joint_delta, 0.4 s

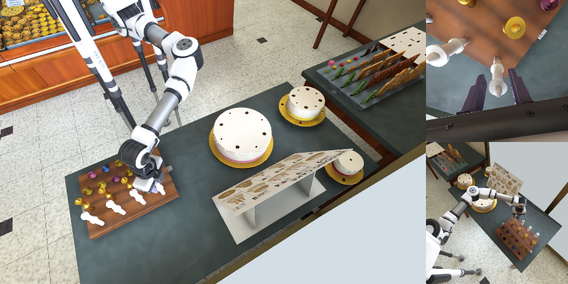R joints -9 91 100 78 87 82 80, 759 -297 129, -1 2 -100, -51 86 2, 36. Torso joints 687. Base. Camera 1110 -323 825, -42 35 -84, 68 73 -3

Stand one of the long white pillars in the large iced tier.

R504477518491517478502484 B500500500
